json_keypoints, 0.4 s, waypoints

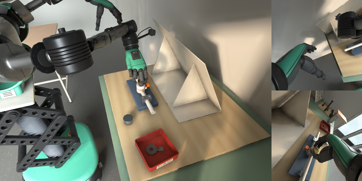R 523 -295 94, 0 0 -100, -16 -99 0, 20, tips 15 32 124, 24 66 125, 6 67 126, -10 43 56, -22 42 50. L 495 -41 261, 0 0 -100, -100 0 0, 96, tips 15 12 123, 21 -106 124, 4 -106 125, -13 -107 122, -28 -104 102. Camera 269 -786 533, 31 67 -67, 89 -46 -5
{"right": {"points": [523.4, -295.0, 214.3, 526.1, -275.6, 94.2, 519.7, -315.2, 94.4], "thumb": [14.9, 31.6, 123.5], "index": [23.8, 66.1, 125.2], "middle": [5.8, 67.3, 126.1], "ring": [-10.0, 43.4, 55.5], "little": [-22.0, 41.9, 50.4]}, "left": {"points": [495.4, -41.3, 381.2, 437.3, -41.3, 261.3, 553.3, -41.1, 261.1], "thumb": [15.1, 12.0, 123.1], "index": [21.1, -105.7, 124.2], "middle": [4.0, -106.2, 125.3], "ring": [-12.5, -106.9, 121.6], "little": [-28.1, -104.4, 102.2]}}

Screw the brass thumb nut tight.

{"right": {"points": [521.8, -293.8, 213.8, 510.7, -273.6, 93.8, 531.7, -315.4, 93.9], "thumb": [14.9, 28.1, 123.5], "index": [23.8, 68.3, 124.5], "middle": [5.7, 69.5, 125.5], "ring": [-10.3, 42.8, 55.8], "little": [-21.6, 41.9, 50.3]}, "left": {"points": [495.8, -40.7, 381.1, 437.6, -40.7, 261.2, 553.6, -40.5, 261.0]}}
